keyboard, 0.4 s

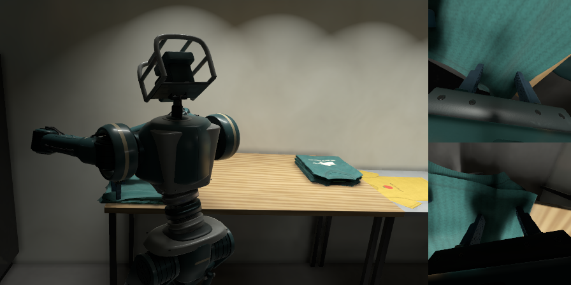R -402 673 1588, 0 100 1, -50 -1 86, 62. L -382 673 1428, 1 100 0, 50 0 -87, 62. Base. Camera 695, 2 28 96, 100 -7 0

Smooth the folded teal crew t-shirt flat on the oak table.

R> a6 r1 s1 L> a4 s1 x1
